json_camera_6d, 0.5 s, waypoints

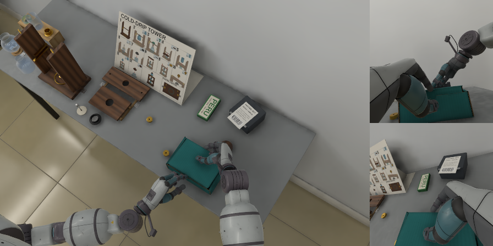R 80 124 1451, -69 2 73, 56 -62 55, 27, tips 20 25 153, 22 91 155, 9 54 93. L -10 243 1413, 78 -19 60, -11 89 43, 13, tips 22 -35 153, 22 -84 156, 9 -55 93. Base. Camera 1461, -9 -41 -91
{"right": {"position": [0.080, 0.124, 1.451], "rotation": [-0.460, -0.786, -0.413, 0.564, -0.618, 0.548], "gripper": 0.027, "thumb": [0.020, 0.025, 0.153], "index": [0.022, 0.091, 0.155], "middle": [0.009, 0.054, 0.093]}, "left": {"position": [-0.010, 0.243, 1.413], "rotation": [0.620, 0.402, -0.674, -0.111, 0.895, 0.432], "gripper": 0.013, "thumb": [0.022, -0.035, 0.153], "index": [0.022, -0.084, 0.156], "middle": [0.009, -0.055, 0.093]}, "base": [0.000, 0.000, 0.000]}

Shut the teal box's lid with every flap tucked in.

{"right": {"position": [0.079, 0.132, 1.459], "rotation": [-0.566, -0.663, -0.490, 0.568, -0.744, 0.351], "gripper": 0.023, "thumb": [0.015, 0.028, 0.152], "index": [0.021, 0.089, 0.154], "middle": [0.009, 0.054, 0.093]}, "left": {"position": [-0.033, 0.268, 1.385], "rotation": [0.620, 0.402, -0.674, -0.110, 0.895, 0.432], "gripper": 0.012, "thumb": [0.021, -0.035, 0.153], "index": [0.023, -0.081, 0.155], "middle": [0.009, -0.055, 0.092]}, "base": [0.000, 0.000, 0.000]}
